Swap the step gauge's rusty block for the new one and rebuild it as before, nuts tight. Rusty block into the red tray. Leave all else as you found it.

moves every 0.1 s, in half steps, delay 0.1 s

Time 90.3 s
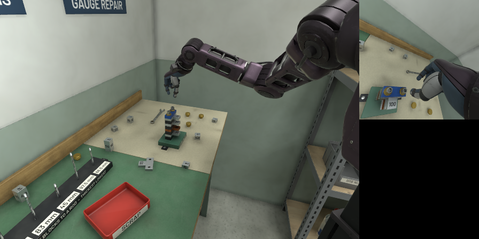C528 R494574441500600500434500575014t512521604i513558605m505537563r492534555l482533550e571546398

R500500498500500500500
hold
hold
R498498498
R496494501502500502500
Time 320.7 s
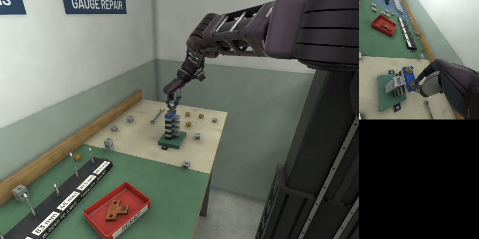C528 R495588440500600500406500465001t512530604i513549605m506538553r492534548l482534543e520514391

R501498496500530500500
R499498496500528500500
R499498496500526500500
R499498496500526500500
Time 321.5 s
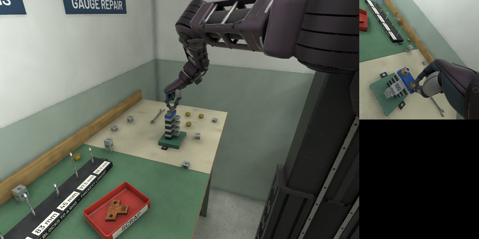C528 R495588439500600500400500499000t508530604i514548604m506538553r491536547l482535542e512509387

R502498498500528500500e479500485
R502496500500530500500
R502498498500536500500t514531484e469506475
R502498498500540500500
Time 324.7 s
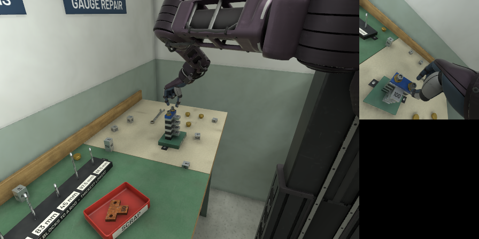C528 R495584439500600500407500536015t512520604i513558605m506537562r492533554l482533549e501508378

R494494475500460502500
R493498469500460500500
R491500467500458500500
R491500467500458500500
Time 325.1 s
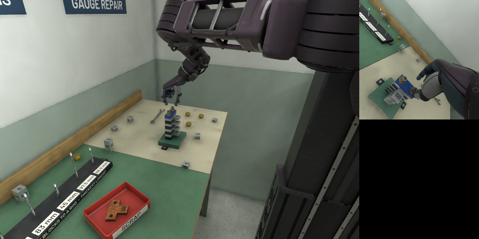C528 R494583435500600500401500511015t512520604i513558605m506537562r492534555l482533550e501509379

R491502469500460500500e508494509
R493504473500464500500e510490509
R497512482500472500500e514498512
R500518490500478500500e517512515
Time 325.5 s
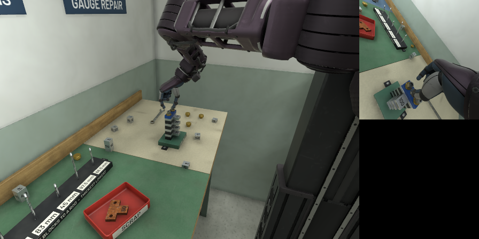C528 R492584430500600500401500485015t512520604i513558605m506537562r492534555l482533550e502508380

R501524496500482502500e521514517
R502520498500486500500
R502512498
hold
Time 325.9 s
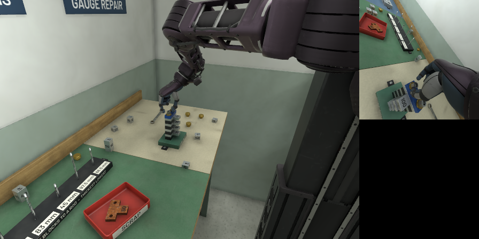C528 R492588429500600500403500474015t512520604i513558605m506537562r492534555l482533550e505510382

hold
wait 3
R502500500
hold
hold
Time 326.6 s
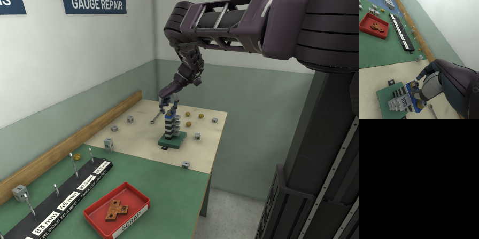C528 R492588430500600500403500474015t512520604i513558605m506537562r492534555l482533550e506510383

hold
Rt501501500i500498500
Rt501504500i500495500
hold
Ri500495500
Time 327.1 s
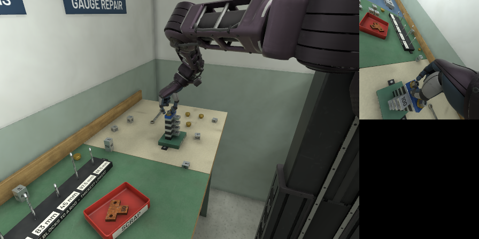C528 R492588430500600500403500474012t513522604i513555605m506537562r492534555l482533550e506510383

Rt500503500i501495500
Ri501495500
Rt499503500i500495500
Rt499503500i500495500
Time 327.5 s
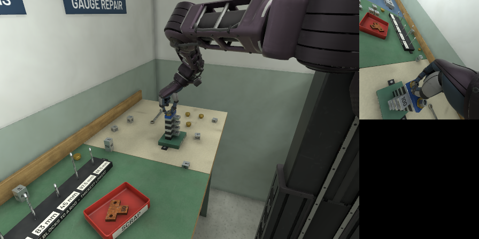C528 R492588430500600500403500474006t513525604i514550606m506537562r492534555l482533550e506510383

Rt500503501i499500500
Rt501507498i502491497
Rt502518493i504480490m500500498r500500498l500500498
Rt504528486i507470483m500500497
Rt503529486i506470482r500500497l501500498
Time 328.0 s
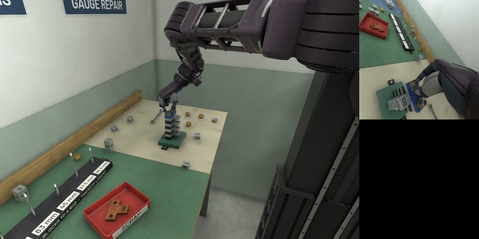C528 R491588430500600500403500474002t513527604i514547605m506537561r492534554l482533549e506510383

Rt504529486m500500497l501501498
Rr500500498
Ri506470483m500500497r500500498l500500498
Rr500500498l500500498
hold
Ri506470482m500500498r500500498l500500498
hold
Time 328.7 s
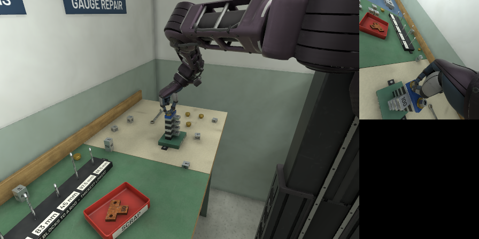C528 R492588430500600500403500474002t513528604i514547605m506537555r492534549l482533544e506510383

hold
R504498497500508500500m500500498r500501499l500501499
R504498497500518500500
R504498497502528500500
R502498498502530500500
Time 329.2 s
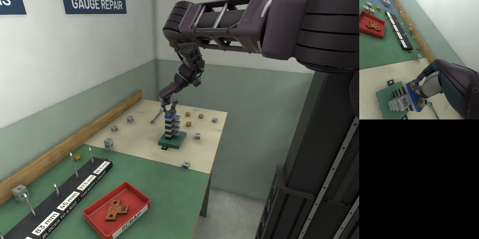C528 R492588430500600500402500481002t512528604i514547605m506537553r492534548l482534543e505510382

R502498498500530500500r499501499l500501499
R502498498500528500500
R502498498500528500500
R502498498502526500500
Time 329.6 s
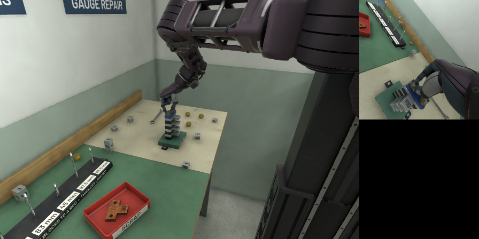C528 R492588430500600500400500502001t510528604i514547605m506537553r491535547l482535542e501509379

R502496498502526500500t509529485r500501500
R502498498500526500500
R504498499500526500500
R504498497500526500500
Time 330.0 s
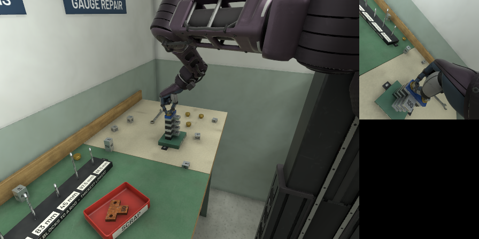C528 R491588430500600500402500519001t508528603i514546605m506537553r491536547l482535542e498508376

R504496499502528500500
R502496500500530500500t512529486
R504498499500534500500e482508477
R504498499500538500500t514529485i505472483
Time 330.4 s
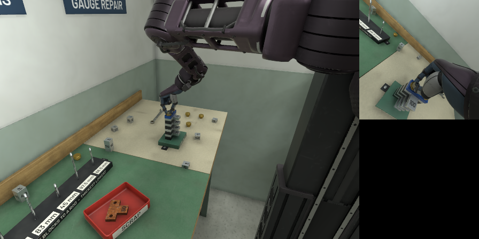C528 R491588430500600500407500537000t506529603i515546605m506537553r491536547l482535542e495508372

R504496499502534500500
R504496499502524500500
R504496497502516500500t516529485
R504498497500498500500
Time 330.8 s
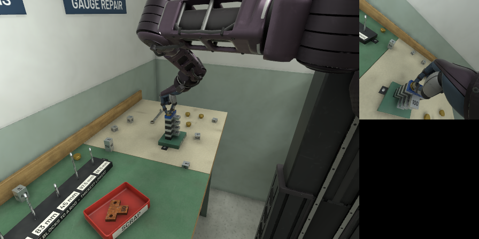C528 R491588430500600500415499552000t506529603i515546605m506537553r491536547l482535542e492509369

R504498497500492500500t517530485
hold
Rt517530484i505473484
hold
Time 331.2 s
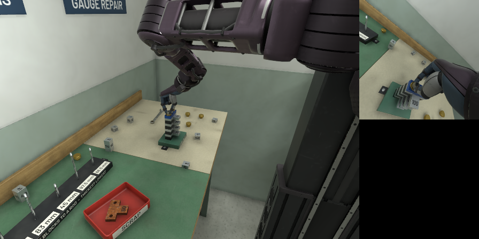C528 R491588430499600500413499550000t507529603i515546605m506537553r491536547l482535542e492509369

Rt513522491i503479490
R502496498t504507499i500494498
Rt500499500i500501500
Rt500497500i500503500
Rt501495500i500506500
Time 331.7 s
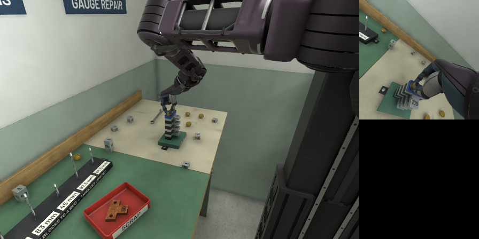C528 R491588430499600500413499550003t506527604i514547606m506537553r491536547l482535542e492509369

Rt504483500i499519499m500499504r500500503l500499501
R501492496t505480500i499525498m500499506l500498504
R501470496t505486500i499518499m500499507r500497504l501497504
R503446495t503494500i499507500m500500505r500498505l501499505
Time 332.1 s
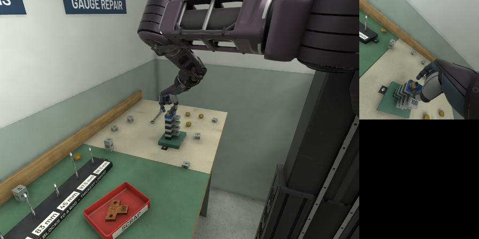C528 R492587430499600500413499550029t510511604i514568605m506536557r491536550l481534545e492509368

R511426492500506500500m499500503r500500503
R520424487500512500500m499501502r500501503
R535438478500524500500r500500502l500500501
R550458472500532500500m500500501l500500501
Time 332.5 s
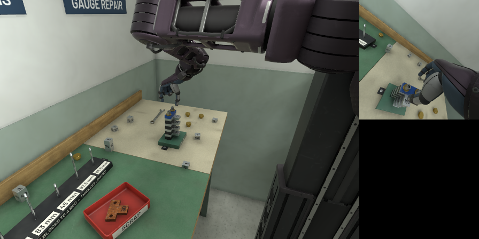C528 R494574429500600501416499554033t512508604i513571605m505537562r491535554l482533549e488507362

R560472468500540500500l500500501
R564478467500542500500
R566478467500542500500
R563480465500542498500
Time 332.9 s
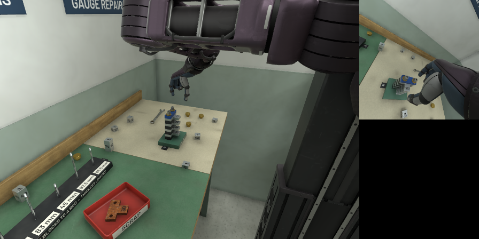C528 R505569423500600501433499574033t512508604i513571605m505536562r492534555l482533549e485507356

R564480467500540498500
R558482468500538498500
R548484474500530500500
R533488480500522500500
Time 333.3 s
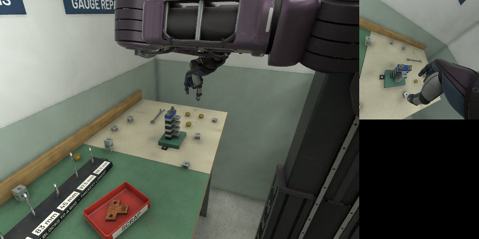C528 R516566417500600501454499589033t512508604i513571605m505536562r492534555l482533550e483508352

hold
R507498495
hold
hold
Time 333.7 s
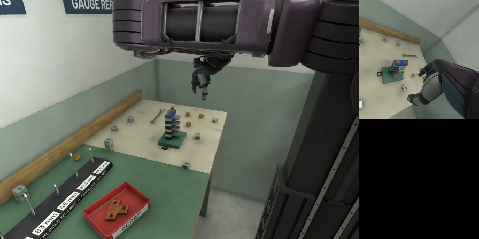C528 R519565416500600501460499592033t512508604i513571605m505536562r492534555l482533550e483508352

R502498498
hold
hold
hold
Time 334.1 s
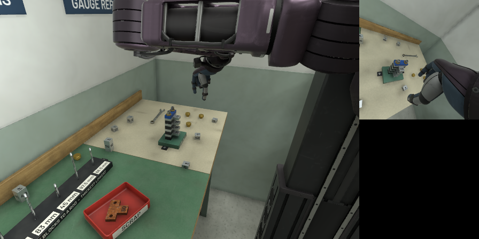C528 R519565416501600501460500592033t512508604i513571605m505536562r492534555l482533550e483508352

hold
hold
hold
hold
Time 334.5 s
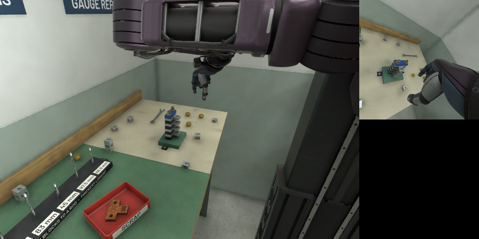C528 R519565416501600501460500592033t512508604i513571605m505536562r492534555l482533550e483508352

done
